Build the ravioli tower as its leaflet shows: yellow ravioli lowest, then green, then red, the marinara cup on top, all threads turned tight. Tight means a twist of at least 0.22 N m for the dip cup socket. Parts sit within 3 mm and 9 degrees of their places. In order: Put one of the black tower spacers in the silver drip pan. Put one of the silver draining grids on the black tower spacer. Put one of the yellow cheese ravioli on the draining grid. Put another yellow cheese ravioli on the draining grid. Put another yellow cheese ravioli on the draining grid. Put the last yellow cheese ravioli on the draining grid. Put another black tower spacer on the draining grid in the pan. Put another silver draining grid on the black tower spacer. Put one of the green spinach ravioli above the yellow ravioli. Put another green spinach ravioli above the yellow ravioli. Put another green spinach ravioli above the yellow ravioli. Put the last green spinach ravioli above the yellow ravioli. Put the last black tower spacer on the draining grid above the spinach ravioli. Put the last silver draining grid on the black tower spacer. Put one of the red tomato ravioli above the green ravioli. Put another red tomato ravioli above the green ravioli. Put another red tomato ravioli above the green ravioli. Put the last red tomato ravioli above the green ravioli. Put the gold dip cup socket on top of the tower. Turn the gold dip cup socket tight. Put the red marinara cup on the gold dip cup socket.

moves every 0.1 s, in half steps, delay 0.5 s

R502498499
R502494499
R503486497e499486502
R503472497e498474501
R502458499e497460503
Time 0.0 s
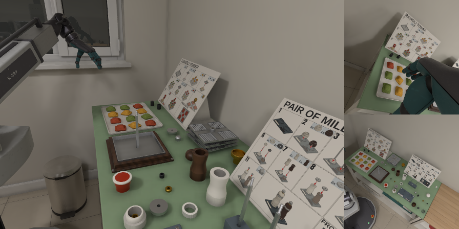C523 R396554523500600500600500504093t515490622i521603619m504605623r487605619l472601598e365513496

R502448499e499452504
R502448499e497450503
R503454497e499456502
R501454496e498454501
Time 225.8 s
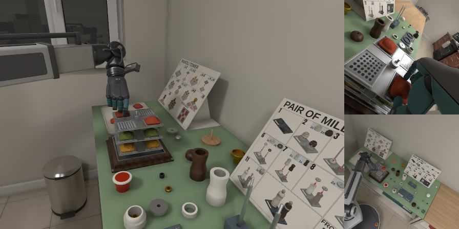C523 R458577428496600503532504405019t516520606i517576605m507533570r492529565l483531557e431527433

Ri499500500m500503508
Rr500501503l500501502
Rr500501503l500501506
Rm500501501
hold
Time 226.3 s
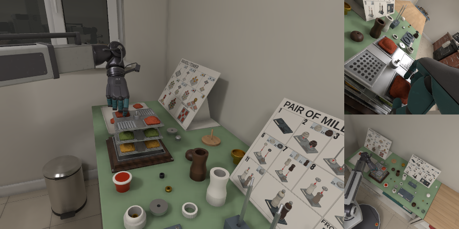C523 R458577428496600503532504405023t516518607i517579605m507533578r492529570l483530562e431527433

R501498496
R503486497
R502476499
R499476502499492502500m500500501
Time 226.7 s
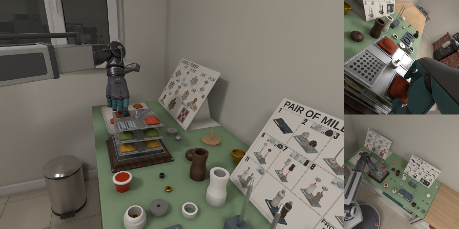C523 R458577428496600503532504405025t516517607i516579605m507536586r492531576l482532567e431527433

R497480510499482502500
R490482526502468501500
R483486543502456501500
R477496558501446502500
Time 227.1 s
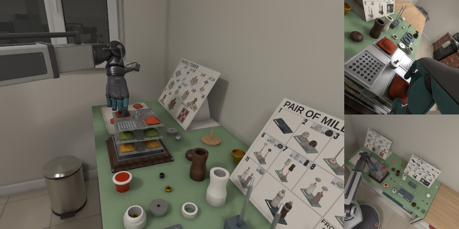C523 R458576428496600503532504405025t516517607i516579605m507536586r492532578l482532570e431525433

R475506566501442502500
R472520569503438503500
R472532569503440503500
R470544573503440503500
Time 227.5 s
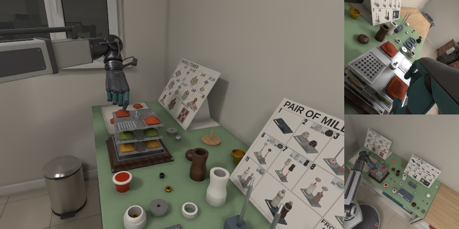C523 R457572431495600503544505411025t516517607i516579605m507536587r492532578l482532570e428522434

R469554576503438503500
R468562580503440503500
R466568582505440504500
R466570580505442504500
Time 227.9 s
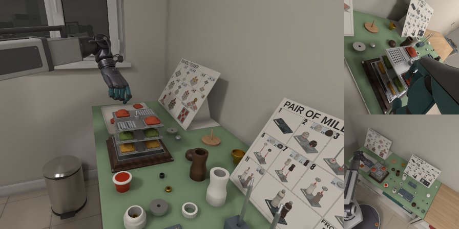C523 R451573445492600500578506438025t516517607i516579605m507536587r492532578l482532570e417522439

R470566575505448504500
R477552558503456503500
R485536537504468501500
R492526519504480501500
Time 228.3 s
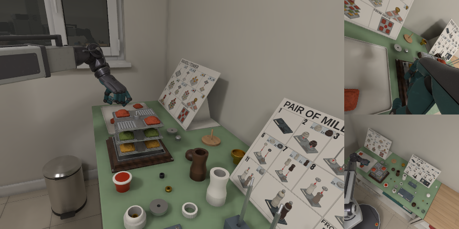C523 R444584462491599497597508479025t516517607i516579605m507536587r492532578l482532570e408531445

R499520504
R502512499502498501500
hold
hold
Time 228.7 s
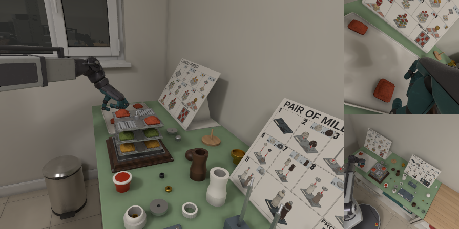C523 R437598478490599494598511518025t516517607i516579605m507536587r492532578l482532570e404542450

hold
R502508499
R502518499
R502528499
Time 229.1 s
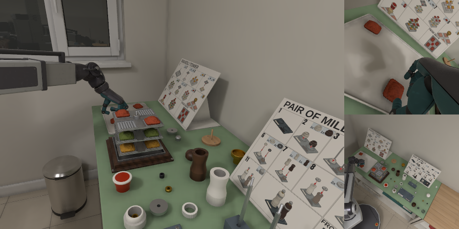C523 R436602481491599494596511527025t516517607i516579605m507536587r492532578l482532570e404546451

R502532499
R501530498
R501522498
hold
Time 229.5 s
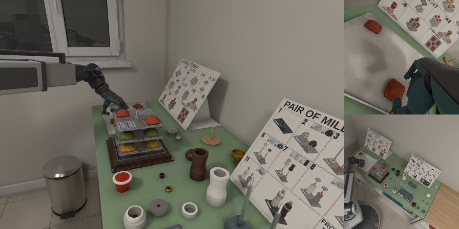C523 R436604481490599494596511527025t516517607i516579605m507536587r492532578l482532570e404547451

hold
Rt500502499i500499500
Rt501504498i501495501
Rt501504498
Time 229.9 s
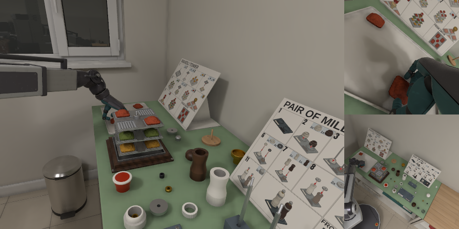C523 R436610481490599494596511527025t516517607i516579605m507536587r492532578l482532570e404552451

Rt500501500i500500501
R502502499t499504499i500496498m500499498r500499498l500500499
Rt500508498i501492497m500498496r500499496l501499497
Rt501511497i502489496m500498496l502499496
Rm500498496r500499496l502499496
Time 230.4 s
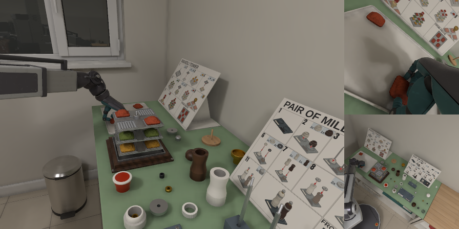C523 R436611481491599495596511527023t517519606i516578605m507536587r492532578l482532570e404553451

Rt501512497m500498496r500499496l502500496
Ri501491498m500498496r500499496l501499496
Rm500499496r500499496l501499496
R501498498m500499496r500499496l500499496
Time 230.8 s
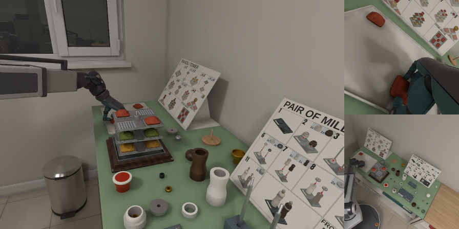C523 R436611481491599495596511527021t516520606i517577604m507535585r492531576l482531568e404553451

R501488498m500499496r500499496
R503476497t501511496m500499496r500499496
R504470495500504500500m500499496r500499496l501501499
R505470489500512500500
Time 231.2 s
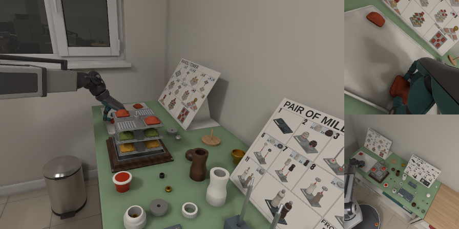C523 R436611481491599495596511527018t516520606i517575604m507533580r492530572l484530563e404553451

R511462476500522500500i501490497m500500497r500500496l500501499
R518448459500532500500
R524428440498542499500
R528416425496548499500m500501498r500500497
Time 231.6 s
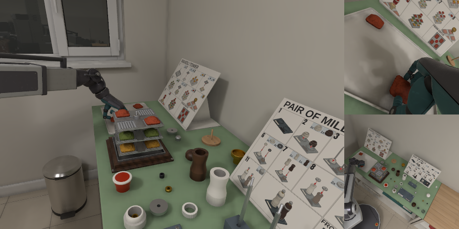C523 R436608481490599494596511527017t517521606i517576604m507532575r492529568l483530559e404551451

R530410417497554497500
R533414414497558497500
R537420409497560497500
R540432407497560497500
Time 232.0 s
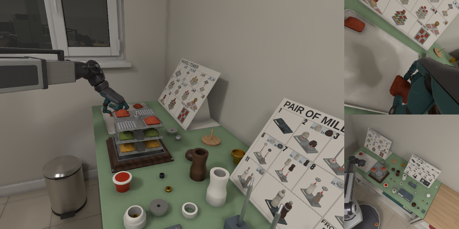C523 R439598474490599497599510508017t517522606i517576605m507531572r492528565l483531557e405544449

R544446400496560499500
R546458393496560499500
R550472385496558499500
R553486384496556499500
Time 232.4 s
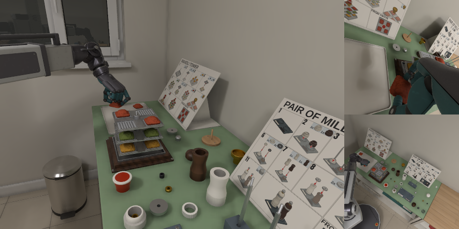C523 R445579456491600500594509467017t517522606i517576605m507532570r492528564l483531557e408529442

R551498388497550497500
R546506401497542497500
R538510421496536499500
R526512447496528499500
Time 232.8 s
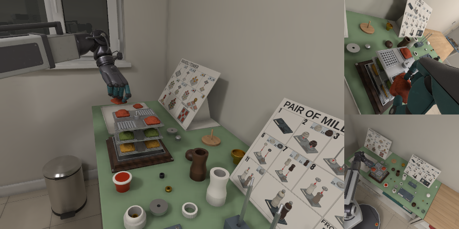C523 R454568435493600502571507430017t517522606i517576605m507532570r492528564l483531557e418519433

R514516473498516499500
R507518492498506499500
hold
R502502499
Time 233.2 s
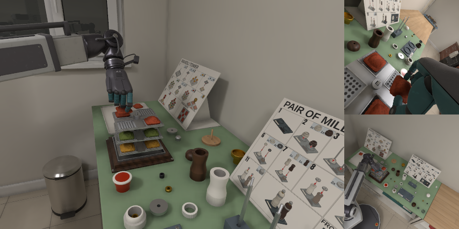C523 R464568412495600504542505409017t517522606i517576605m507532570r492528564l483531557e431518419

R501500498t499509497i502489497l501500500
hold
hold
R502506499
